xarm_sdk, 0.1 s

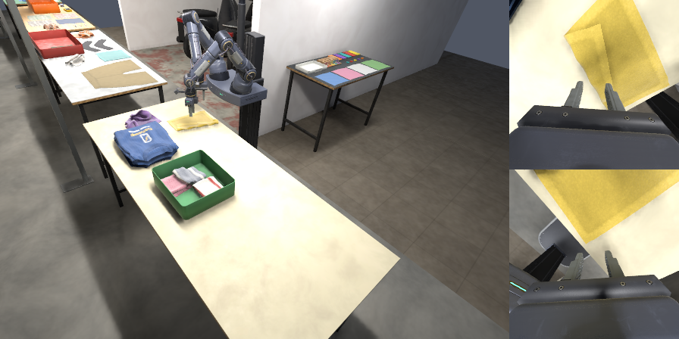R 335 19 110, 0 0 -100, 86 -52 0, 41. L 491 179 110, 0 1 -100, -70 -71 -1, 41. Base. Camera 1264 1683 1045, -52 -56 -64, -77 63 8
right.set_servo_cartesian([334.7, 18.7, 109.6, 180.0, 0.2, 58.8])
right.set_gripper_position(315)
left.set_servo_cartesian([490.8, 178.7, 110.5, -179.4, 0.2, -44.5])
left.set_gripper_position(319)
base.move(0.0, 0.0, 0.0)

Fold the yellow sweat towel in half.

right.set_servo_cartesian([336.8, 19.3, 114.0, 180.0, 0.3, 52.3])
right.set_gripper_position(332)
left.set_servo_cartesian([517.8, 157.0, 101.0, -178.7, 0.2, -35.6])
base.move(0.0, -0.1, 0.0)
